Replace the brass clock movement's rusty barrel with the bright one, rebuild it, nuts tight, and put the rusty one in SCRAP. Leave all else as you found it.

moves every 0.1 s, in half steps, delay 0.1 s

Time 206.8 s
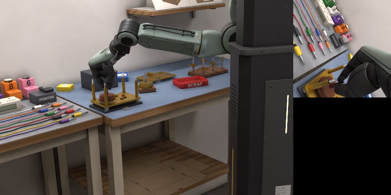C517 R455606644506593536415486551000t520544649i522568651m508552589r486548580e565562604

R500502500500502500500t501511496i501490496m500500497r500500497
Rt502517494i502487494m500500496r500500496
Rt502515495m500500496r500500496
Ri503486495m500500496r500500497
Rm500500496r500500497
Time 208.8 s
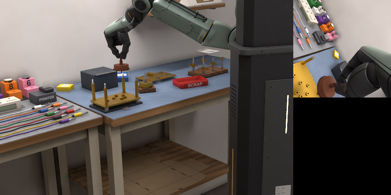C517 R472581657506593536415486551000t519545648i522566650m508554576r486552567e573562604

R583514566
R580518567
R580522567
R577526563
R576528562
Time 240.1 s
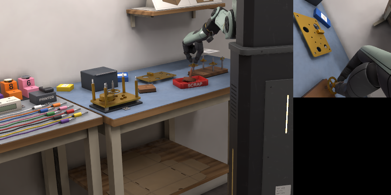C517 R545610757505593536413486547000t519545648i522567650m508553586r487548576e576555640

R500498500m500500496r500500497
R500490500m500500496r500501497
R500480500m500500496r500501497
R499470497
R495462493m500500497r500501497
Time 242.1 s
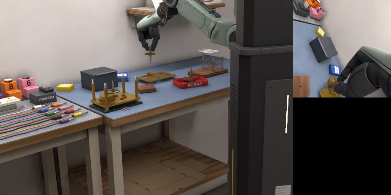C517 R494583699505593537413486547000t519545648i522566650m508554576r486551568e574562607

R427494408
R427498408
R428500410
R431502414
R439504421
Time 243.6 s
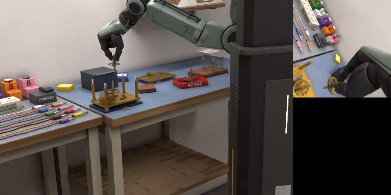C517 R463585659505593536413486547000t519545648i522566650m508554576r486552567e567562606

R502556501
R500550500500500500500
R499544497
R500534496
R500522496
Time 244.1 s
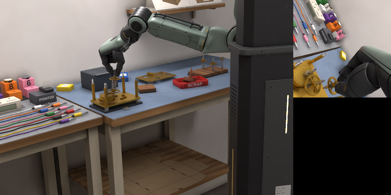C517 R463599659504593536413485547000t519545648i522566650m508554576r486552567e571562605

R501510498
hold
R500500500
hold
R500500500
R500504500
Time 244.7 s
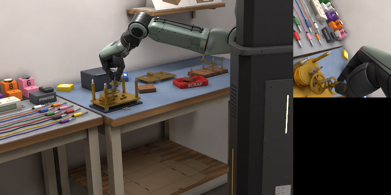C517 R463602658504593537413485547000t519545648i522566650m508554576r486552567e572562605

R499510502
R501512503
R500510500
hold
R500502500
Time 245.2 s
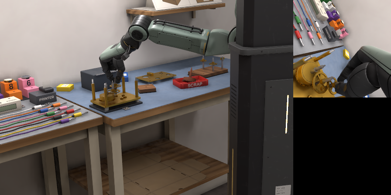C517 R463605659504593537413485547000t519545648i522566650m508554576r486552567e572562605

hold
hold
R500502500
R500506500
R500508500
R500506500t503511497i502490497
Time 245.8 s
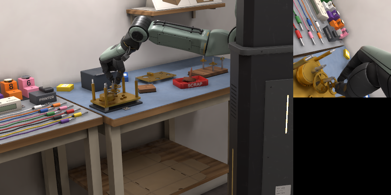C517 R462605659504593536413485547000t519545648i522566650m508554576r486552567e572562605

Rt501504499i501497499
Rt500499500i500501500
hold
Rt500499500
Rt500499500i499501500
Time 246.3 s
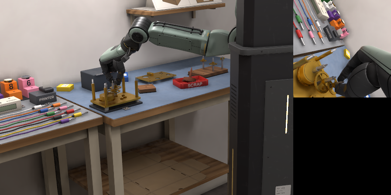C517 R462606659504593537413485547000t519544648i522568650m508554576r486552567e572562605

Rt500497500i499503500
Rt500495500i499506500m500499503r500499504
R500496500m500498505r500497507
R500478500m500499509r500497509
R504460502r500498507
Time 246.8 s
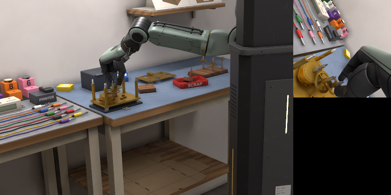C517 R463606659504593537413485547005t519539648i521573650m508553579r487550571e572562605

R519456515m500501505r500500505
R538460535m500500503r500500503
R561464556500502500500m500500503
R582468575500506500500r500500501
R594482586501512498500m500500502
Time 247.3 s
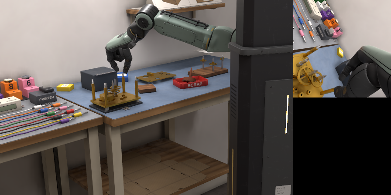C517 R470595666504593536413485547006t519538648i521574650m508552588r487548579e575562604

R599498591501516498500
R598508592501520498500
R598512592501522498500
R599514593501522498500
R599516593503522499500
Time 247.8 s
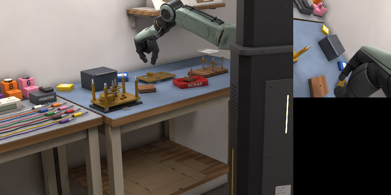C517 R498594690509593535421486560006t519538648i521574650m508552589r487548579e581562600

R598518595503524499500
R598520595501524498500
R597520594501522498500
R598520592501522498500
R598516595502522496500
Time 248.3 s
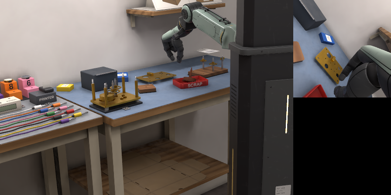C517 R525599716516593532435486575006t519538648i521574650m508552589r487548579e578562602

R601516594502520496500
R599514593501518498500
R598512592501516498500
R590508586501512498500
R578504575501508498500
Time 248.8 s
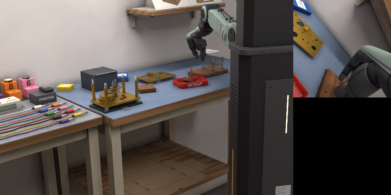C517 R553603741522593528449486585006t519538648i521574650m508552589r487548579e575561617

R559500555
R536498534503502499500
R516498516
hold
hold
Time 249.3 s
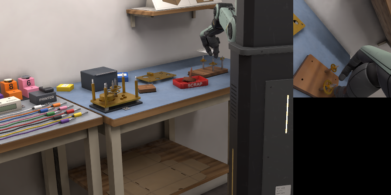C517 R567603754523593528452486587006t519538648i521574650m508552589r487548579e576559628

hold
R499514502
R499526502
R500528500
R500522500
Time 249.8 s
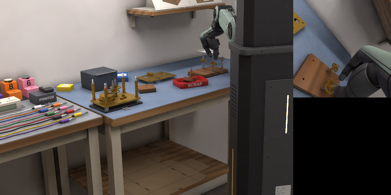C517 R567606754523593528452486587006t519538648i521574650m508552589r487548579e576559628

R501514498
R500504500
hold
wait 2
Rt500501500i500498500
Rt501504500i501495500
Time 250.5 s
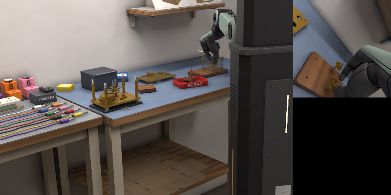C517 R567609754523593528452486587006t519538648i521574650m508552589r487548579e576559628

Ri501495500
Rt500504500i500495500
Rt500504500i500495500
Rt500504500i501495500
Rt500499500i500497500
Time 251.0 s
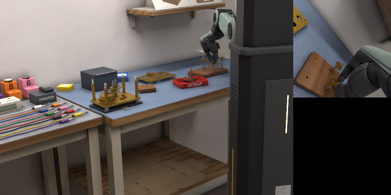C517 R567609754523593528452486587000t520543649i522568651m508552589r487548579e576559628

Rt500505498i501493497m500500499r500500499
Rt501511496i502488495m500500496r500500496
Rt502516494i503487494
Rt502515495i502487495m500500496r500500496
Rm500500496r500500497
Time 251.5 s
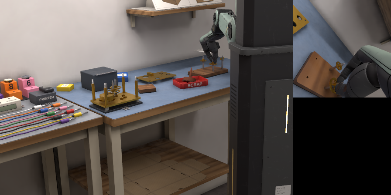C517 R567610754523593528452486587000t519544648i523565650m508552586r487548576e576559628

Rm500500496r500500497
R500498500m500500496r500501497
R500490500
R500480500m500500496r500501497
R498470499
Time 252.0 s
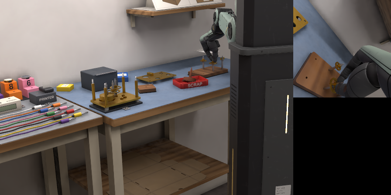C517 R567608754523593528452486587000t519544648i522566650m508553580r487549571e576559628

R494466494m500501497r500501497
R478468474
R459474455
R440476435t503514496m500501499r500501499
R427476421
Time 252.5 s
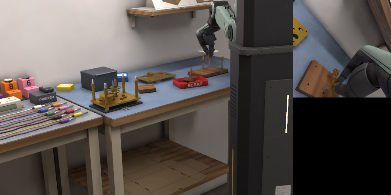C517 R561600747523593529452485587000t519544648i522566650m508554576r486551568e575560623

R422478418498500499500
R422478421
R422480421
R421482420
R418482421
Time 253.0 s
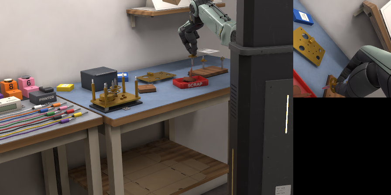C517 R539594725524593528452486587000t519545648i522566650m508555576r486551567e576562608

R418482421
R417482423
R417484423
R417484423
R417482423
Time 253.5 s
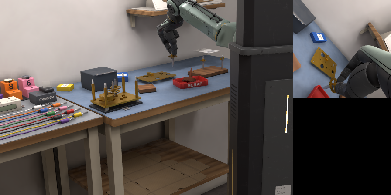C517 R517589703524593529452486587000t519545648i522566650m508555576r486551567e578562602

R414482423
R414484423
R415486422
R415486422
R415486422
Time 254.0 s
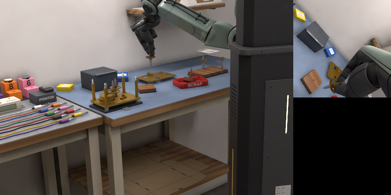C517 R494584681524593529452485587000t519545648i522566650m508555576r486551567e573562605

R415490422
R420494426
R426496435
R446500450
R467504468
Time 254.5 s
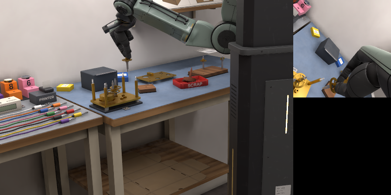C517 R473582662524593529452486587000t520545648i522566650m508555576r486551567e558561607

R485504485
hold
R500498500
hold
R499504502
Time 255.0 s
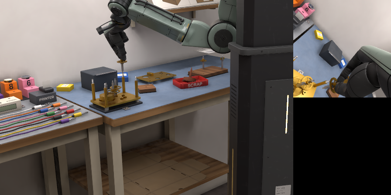C517 R470582659524593528452486587000t519545648i522566650m508555576r486551567e555560606

R499522502
R500540500
R500552500
R500556500
R500550500
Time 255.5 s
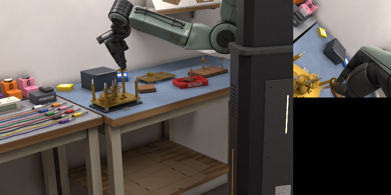C517 R469592659524593528452486587000t519545648i522566650m508555576r486551567e557560606

R500542500
R498532499
R498524499
R498512499
hold
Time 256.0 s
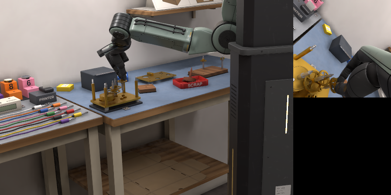C517 R469602659524593528452486587000t519545648i522566650m508555576r486551567e558561606

hold
R500504500
R500508500
R502510501t503514495
R500510500
hold
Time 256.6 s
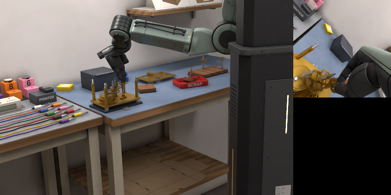C517 R469603659524593528452486587000t520545648i522566650m508555576r486551567e558561606

hold
hold
R502504501
R502506501
R500506500
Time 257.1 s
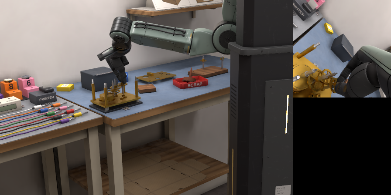C517 R469605659524593528452486587000t520545648i522566650m508555576r486551567e559561606

R500506500t503511497i502490497
Rt501504499i501497499
Rt500499500i500500499
Ri499500500
Rt500499500i499500500
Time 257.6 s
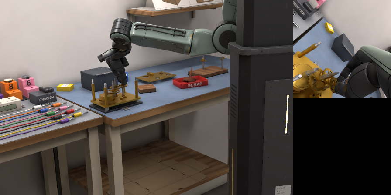C517 R469606659524593528452486587000t520543648i522567650m508555576r486551567e559561606

Ri500501500
Rt500497499i500503499
Rt500495500i499506500m500498503r500499504
R500496500t500495500i499506500m500499504r500497507
R500480500t500498501m500499509r500497508
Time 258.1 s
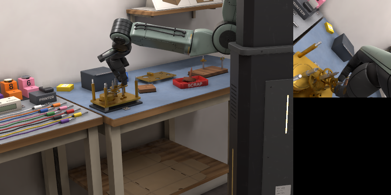C517 R469605659524593528452486587004t519539648i521572650m508553578r487550570e559561606

R504462502t500498500i500502500m500501506r500499507
R513454514503498504500t500496500i499505500m500500503r500500505
R526454532505494507500t500492500i499508500m500500503
R546454557506492510500t500491500i499509500r500500502
R562460578507492513500
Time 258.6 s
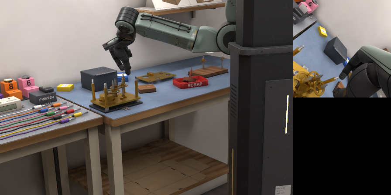C517 R473595664519593531450482585015t519532648i520580650m508553586r487548579e562561606

R569474586507492513500m499500502
R570488589508492511500m499500502
R568496588506494510500m500500502
R564500583505494507500
R562502582505494507500
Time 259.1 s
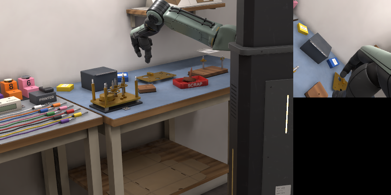C517 R491590688507593535447473580022t519528648i520585650m508553589r487548580e578562603

R564504583505494507500m500500501
R564506583505496507500
R562508582505496507500
R564508583505496507500
R564508583505494507500
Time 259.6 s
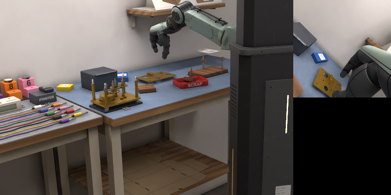C517 R508591711498592539444467576022t519528648i520585650m508553590r487548580e580562599

R565510581505494507500
R565510581504494509500
R566508579506494510500
R566508575506492510500
R565510572506490510500
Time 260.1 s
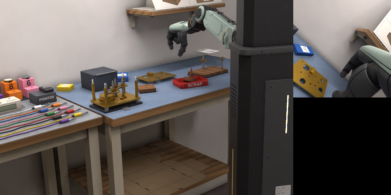C517 R526593733487590542443459571022t519528648i520585650m508553590r487548580e576562606

R565510570505490512500
R565510568506490515500
R566512566506488515500
R566514563506486515500
R565512561505486516500
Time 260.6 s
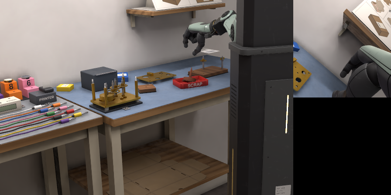C517 R544596752471585544441448562022t519528648i520585650m508553590r487548580e578560623

R559510551505486516500
R552510542506486515500
R544510533505488512500
R536508526503490511500
R523506517502494505500
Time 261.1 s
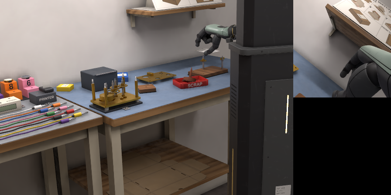C517 R558599764453577543443436551022t519528648i520585650m508553590r487548580e586553645

R510502508501498503500
R500500500500500500500
hold
hold
hold
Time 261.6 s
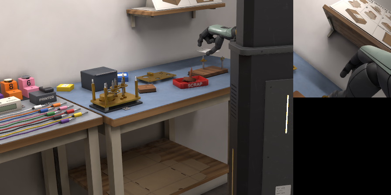C517 R559599766451576543443435550022t519528648i520585650m508553590r487548580e589550650

R501516498
R501528498
R501532498
R500532500
R500532500
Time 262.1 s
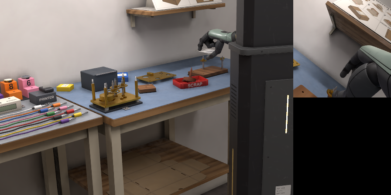C517 R560605765451576543443435550022t519528648i520585650m508553590r487548580e589549652

R500530500
R500530500
R501524503t500501500i500498500
R499514502t500504500i500495500
R497504501
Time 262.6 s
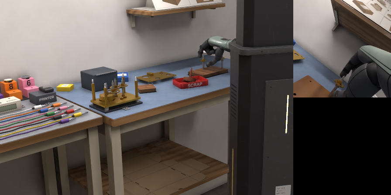C517 R560613766451576543443435550021t519528648i520584650m508553590r487548580e591545658

R496500503t500504500i500495500
R496500503t500503500i500495500
Rt500503500i501495500
Rt500503500i501495500
Rt500503500i501495500
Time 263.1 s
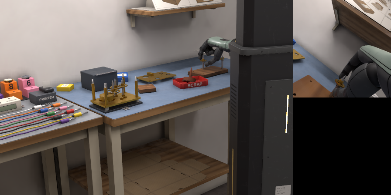C517 R559613766451576543443435550012t519534648i521576650m508553590r487548580e591545659

Rt500503500i500495500
Rt500503500i500495500
R500500500500498500500t500504500i500501500
Rt500504500
R500500500500502500500t500499500i501496499
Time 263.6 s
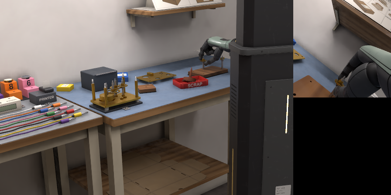C517 R559613766451576543442435549006t520538649i521573651m508553590r487548580e591544660

Rt500504499i501489498m500500498r500500499
Rt501510497i502484495m500499496r500500496
Rt502515495i503483494
Ri503485495m500500496r500500496
R502500501i502486495m500500496r500500497
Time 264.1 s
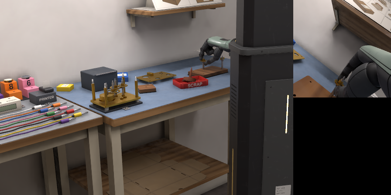C517 R559613766451576543443435550003t520538648i522569650m508552586r487548576e591545659

R500492500t501514496m500500496r500500497
R500480500m500500496r500501497
R499470497
R496466495t502514496m500500496r500501497
R478472477500498500500
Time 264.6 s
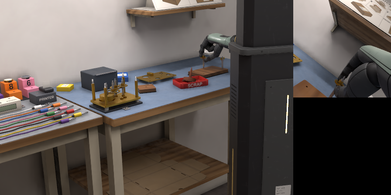C517 R559608766451576543443435550003t519539648i522569650m508553580r487549571e590547655

R457476458m500501497r500501497
R438482439
R429484429500498500500
R424486422502496501500m500501499r500501499
R422484421501496503500
